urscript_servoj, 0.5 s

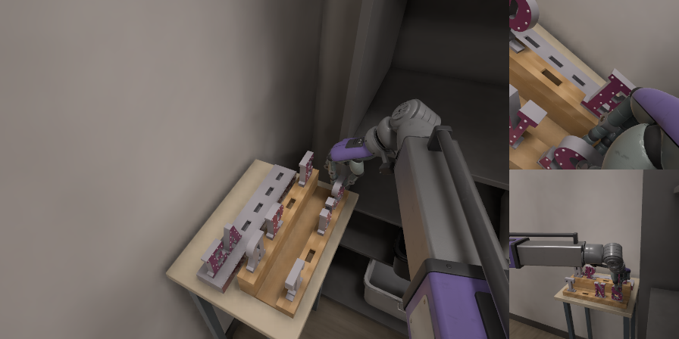R joints 68 87 209 36 -77 -78, 421 -612 108, 0 0 -100, 100 9 0, 12, tips 15 35 121, 24 62 123, 6 61 123, -8 31 75, -17 31 66. Torso joints 691. Base. Camera 268 -102 673, 45 -54 -71, -81 -58 -7
servoj([1.1804, 1.5103, 0.209, 0.6278, -1.3443, -1.3672])
rq_move(223)
set_thumb([0.015, 0.035, 0.121])
set_index([0.024, 0.062, 0.123])
set_middle([0.006, 0.061, 0.123])
set_ring([-0.008, 0.031, 0.075])
set_little([-0.017, 0.031, 0.066])
set_torso([0.691])
set_base([0.000, 0.000, 0.0000])

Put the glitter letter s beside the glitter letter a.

servoj([1.1788, 1.5405, 0.208, 0.6235, -1.3679, -1.3476])
rq_move(255)
set_thumb([0.016, 0.047, 0.117])
set_index([0.022, 0.055, 0.121])
set_middle([0.006, 0.053, 0.120])
set_ring([-0.008, 0.029, 0.069])
set_little([-0.016, 0.030, 0.061])
